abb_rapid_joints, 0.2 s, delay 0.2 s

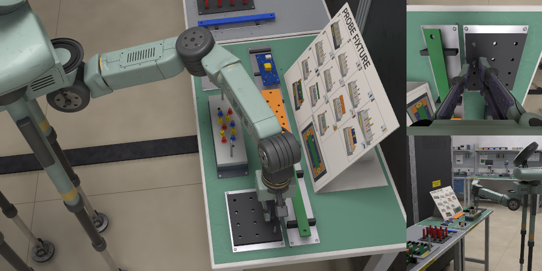R joints 20 105 92 75 75 92 17, 542 -514 861, 0 0 -100, -93 37 0, 16. Torso joints 572. Camera 201 -952 1918, 23 55 -81, 89 -45 -6
MoveAbsJ [20.1,105.1,91.6,75.0,75.0,92.2,16.6], vmax, fine, tool0;
g_MoveTo 15.6;
Set_torso [572.2];

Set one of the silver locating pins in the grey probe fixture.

MoveAbsJ [20.0,104.4,92.1,75.6,75.5,91.4,16.3], vmax, fine, tool0;
g_MoveTo 0.0;
